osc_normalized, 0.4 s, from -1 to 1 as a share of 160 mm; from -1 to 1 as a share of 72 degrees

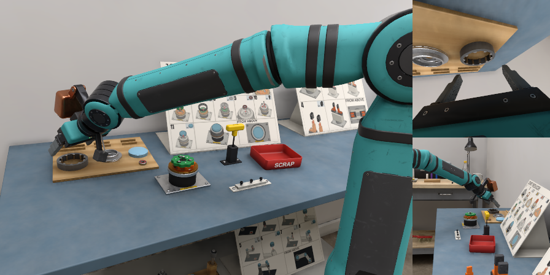R 678 383 915, 69 27 -67, -37 93 0, 91. Camera -116 491 1258, 77 -52 -37, -53 -84 8

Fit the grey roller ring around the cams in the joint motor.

[0.002, -0.003, -0.094, 0.000, 0.000, 0.000, -0.65]
